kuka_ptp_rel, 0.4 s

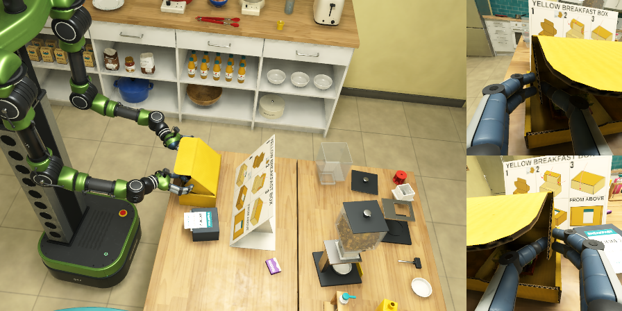R joints -7 -5 87 84 -48 7, 611 -58 932, 94 25 -23, 25 -97 0, 0, tips 0 1 142, 12 19 146, -12 18 145. L joints 0 -11 92 84 -45 7, 593 135 931, 97 -8 -23, -8 -100 1, 0, tips 0 -2 142, 12 -21 146, -12 -18 145. Torso joints 703. Base. Camera 904 -1119 2395, -7 65 -76, 98 18 6

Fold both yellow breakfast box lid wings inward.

R: PTP_REL {A1 1.22, A2 0.49, A3 -4.08, A4 4.74, A5 -2.24, A6 -7.35}
R: GRIP(0.0)
R: SET_thumb({thumb_x 0.0, thumb_y 1.8, thumb_z -0.1})
R: SET_index({index_x 0.0, index_y 2.4, index_z 1.1})
L: PTP_REL {A1 0.93, A2 0.19, A3 -3.52, A4 5.02, A5 -1.40, A6 -6.89}
L: GRIP(0.0)
